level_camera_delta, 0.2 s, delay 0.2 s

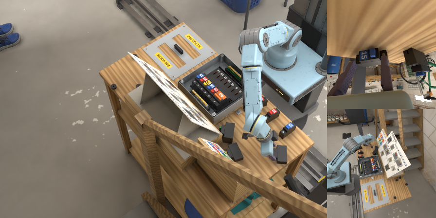R 360 1576 806, 49 87 -6, 11 1 99, 54. Base. Camera 1613, -5 84 54, 100 6 0

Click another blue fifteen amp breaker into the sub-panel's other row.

R503516496500500500500 B500500500
